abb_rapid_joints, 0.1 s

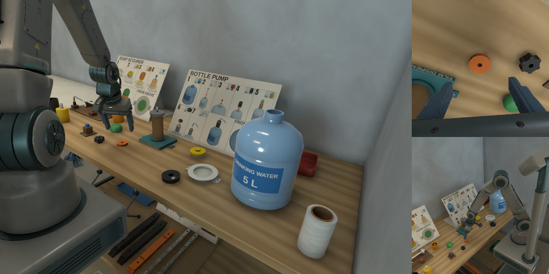R joints -41 21 -10 130 14 12 -11, 430 235 78, 26 15 -96, -51 86 0, 80. Torso joints 426. Base. Camera -71 -474 429, 76 49 -42, 56 -83 5
MoveAbsJ [-41.3,20.9,-9.8,130.3,13.8,12.2,-10.8], vmax, fine, tool0;
g_MoveTo 80.1;
Set_torso [426.5];
Set_base [0.0,0.0,0.0];

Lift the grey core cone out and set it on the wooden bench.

MoveAbsJ [-49.2,14.5,-18.5,128.1,8.8,21.1,-2.8], vmax, fine, tool0;
